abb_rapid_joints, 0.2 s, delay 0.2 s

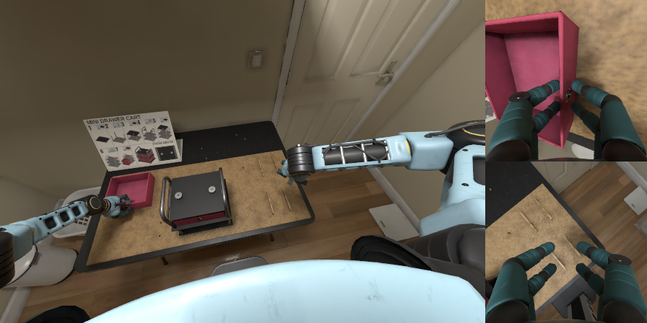R joints 85 63 -115 130 45 -81 -152, 403 -267 277, 32 -27 -91, -64 -77 0, 30, tips 18 -23 131, 19 23 131, -19 23 131, -19 -23 131. L joints 54 52 -107 49 112 -20 -11, 497 485 63, 35 0 -94, -94 -1 -35, 14, tips 19 15 131, 19 -15 131, -19 -15 131, -19 15 131. Torso joints 868. Base. Camera 125 -13 818, 57 -11 -82, -19 -98 0
T_ROB_R: MoveAbsJ [85.4,62.5,-115.0,130.4,45.0,-80.7,-151.9], vmax, fine, tool0;
T_ROB_R: g_MoveTo 29.9;
T_ROB_R: Set_thumb [18.1,-23.3,130.9];
T_ROB_R: Set_index [18.6,22.8,130.7];
T_ROB_R: Set_middle [-18.6,22.6,130.7];
T_ROB_R: Set_ring [-18.6,-22.7,130.8];
T_ROB_L: MoveAbsJ [53.5,51.7,-107.5,48.8,111.9,-20.1,-11.4], vmax, fine, tool0;
T_ROB_L: g_MoveTo 13.6;
T_ROB_L: Set_thumb [18.7,14.7,130.9];
T_ROB_L: Set_index [18.6,-15.1,131.3];
T_ROB_L: Set_middle [-18.6,-15.1,131.4];
T_ROB_L: Set_ring [-18.6,15.1,130.7];
Set_torso [868.1];
Set_base [0.0,0.0,0.0];

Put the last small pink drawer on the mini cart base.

T_ROB_R: Set_thumb [18.1,-23.4,130.9];
T_ROB_R: Set_index [18.6,22.8,130.6];
T_ROB_R: Set_middle [-18.6,22.9,130.8];
T_ROB_R: Set_ring [-18.6,-23.0,130.8];
T_ROB_L: MoveAbsJ [53.5,51.6,-107.5,48.7,111.8,-20.0,-11.4], vmax, fine, tool0;
T_ROB_L: g_MoveTo 2.6;
T_ROB_L: Set_thumb [18.7,9.7,131.9];
T_ROB_L: Set_index [18.6,-9.2,131.3];
T_ROB_L: Set_middle [-18.6,-9.1,131.4];
T_ROB_L: Set_ring [-18.6,11.1,131.7];
Set_base [-0.1,0.0,0.0];
